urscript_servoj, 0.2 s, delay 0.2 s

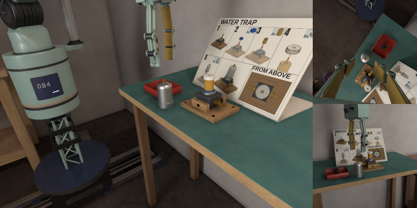R joints -28 36 107 0 37 2, 683 345 185, 0 0 -100, -43 90 0, 80. Torso joints 162. Camera 1244 -16 330, -78 45 -43, 53 84 -9
servoj([-0.4854, 0.6276, 1.8632, 0.0056, 0.6509, 0.0328])
rq_move(139)
set_torso([0.162])

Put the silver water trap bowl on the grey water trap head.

servoj([-0.4849, 0.6746, 1.8857, 0.0060, 0.5831, -0.1922])
